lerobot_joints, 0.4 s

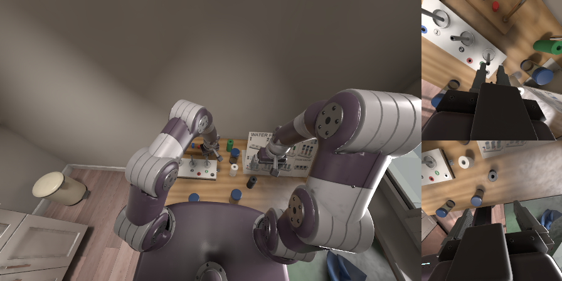R joints 6 5 20 128 1 27 -7, 325 -214 334, 0 1 -100, 0 -100 -1, 94. L joints -24 40 28 89 -29 18 78, 465 48 189, 17 9 -98, 45 -89 0, 26. Torso joints 872. Base. Camera 15 4 939, 59 4 -81, 7 -100 0
{"right_j1.pos": 6.0, "right_j2.pos": 4.8, "right_j3.pos": 20.0, "right_j4.pos": 128.0, "right_j5.pos": 1.5, "right_j6.pos": 27.4, "right_j7.pos": -7.4, "right_grip.pos": 100, "left_j1.pos": -23.6, "left_j2.pos": 39.7, "left_j3.pos": 28.3, "left_j4.pos": 89.1, "left_j5.pos": -28.7, "left_j6.pos": 17.8, "left_j7.pos": 77.6, "left_grip.pos": 28, "t1.pos": 871.8, "forward.pos": 0.0, "left.pos": 0.0, "turn_left.pos": 0.0}

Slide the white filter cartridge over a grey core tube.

{"right_j1.pos": 25.1, "right_j2.pos": 12.1, "right_j3.pos": 22.3, "right_j4.pos": 122.3, "right_j5.pos": -0.2, "right_j6.pos": 22.8, "right_j7.pos": -25.0, "right_grip.pos": 100, "left_j1.pos": -32.3, "left_j2.pos": 45.8, "left_j3.pos": 20.2, "left_j4.pos": 85.6, "left_j5.pos": -10.1, "left_j6.pos": 24.6, "left_j7.pos": 55.2, "left_grip.pos": 70, "t1.pos": 871.7, "forward.pos": -0.1, "left.pos": 0.0, "turn_left.pos": 0.0}
